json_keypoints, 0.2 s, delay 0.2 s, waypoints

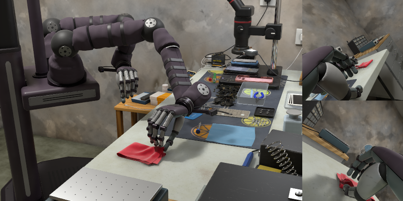R 242 -781 31, -56 -38 -73, -63 -38 68, 22, tips 15 24 140, 21 60 140, 4 61 140, -13 61 136, -28 64 121. L 225 -434 75, -17 -65 -74, 9 74 -67, 30, tips 15 -20 140, 21 -65 141, 4 -65 141, -13 -65 136, -27 -68 121. Camera -153 -1778 564, 32 88 -34, 94 -35 -3
{"right": {"points": [309.6, -735.9, 119.1, 255.0, -773.5, 16.9, 228.9, -789.2, 45.1], "thumb": [15.1, 23.8, 139.6], "index": [21.0, 60.1, 140.4], "middle": [4.1, 60.7, 140.3], "ring": [-12.6, 60.9, 135.6], "little": [-27.9, 63.8, 120.9]}, "left": {"points": [244.9, -355.9, 163.5, 227.0, -415.7, 58.0, 222.7, -452.4, 91.2], "thumb": [14.5, -19.9, 139.7], "index": [21.3, -64.5, 140.6], "middle": [3.7, -64.6, 140.7], "ring": [-12.6, -64.9, 136.1], "little": [-27.3, -67.7, 120.6]}}

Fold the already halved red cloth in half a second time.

{"right": {"points": [293.1, -746.4, 118.3, 238.9, -784.2, 16.0, 212.8, -799.9, 44.0], "thumb": [15.3, 23.6, 139.6], "index": [21.1, 60.3, 140.5]}, "left": {"points": [245.1, -356.0, 163.3, 227.3, -415.8, 57.9, 222.9, -452.5, 91.1], "thumb": [14.7, -20.5, 139.7], "index": [21.3, -64.6, 140.6], "middle": [3.8, -64.6, 140.7], "ring": [-12.6, -65.0, 136.1], "little": [-27.3, -67.9, 120.6]}}
